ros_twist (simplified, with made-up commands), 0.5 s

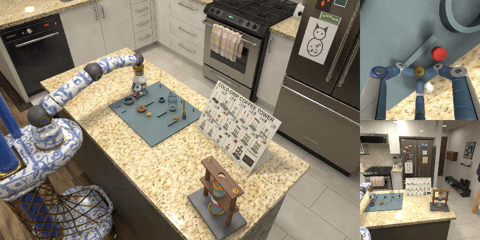R 694 80 9, 0 1 -100, -24 97 1, 22, tips 0 -21 132, 15 9 133, -17 9 133. Base. Camera -109 -1222 1163, 48 55 -68, 75 -66 0

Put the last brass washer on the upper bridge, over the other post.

twist: {linear: {x: 0.000, y: 0.000, z: 0.001}, angular: {x: 0.00, y: 0.00, z: 0.00}}
gripper: {position: 0.000}
thumb: {thumb_x: 0.000, thumb_y: 0.005, thumb_z: -0.002}
index: {index_x: -0.009, index_y: -0.004, index_z: -0.003}
middle: {middle_x: 0.008, middle_y: -0.003, middle_z: -0.003}
cmd_vel: {linear: {x: 0.000, y: 0.000}, angular: {z: 0.000}}
